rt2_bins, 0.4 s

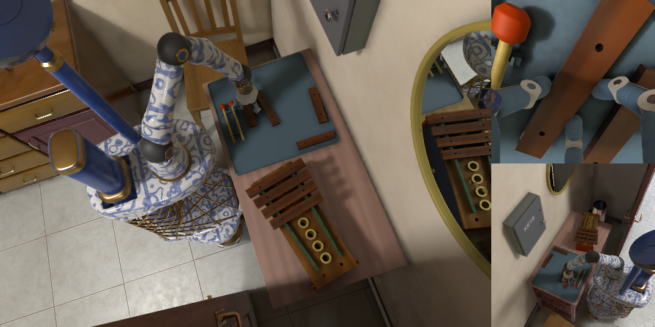R 422 184 23, 1 0 -100, 100 -4 1, 41, tips 0 -31 146, 23 15 145, -23 14 145. Base. Camera 340 -539 1400, -1 33 -94, 95 -30 -11

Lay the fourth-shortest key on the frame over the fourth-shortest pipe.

0 129 112 184 128 128 128 209 128 129 128 128 128 128 127 127 129 128 128 128
